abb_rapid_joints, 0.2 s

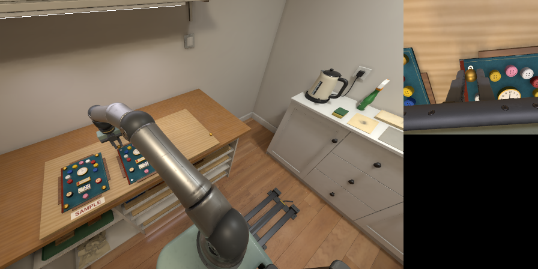R joints -13 60 9 54 -8 67 20, 704 196 60, 0 0 -100, 0 -100 0, 19. Torso joints 486. Base. Camera -1 105 699, 58 -39 -72, -56 -83 0
MoveAbsJ [-12.5,60.3,8.9,53.7,-8.3,66.6,20.2], vmax, fine, tool0;
g_MoveTo 18.8;
Set_torso [486.0];
Set_base [0.0,0.0,0.0];

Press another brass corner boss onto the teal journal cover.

MoveAbsJ [-12.6,61.3,8.7,54.1,-8.3,65.2,20.3], vmax, fine, tool0;
g_MoveTo 0.0;
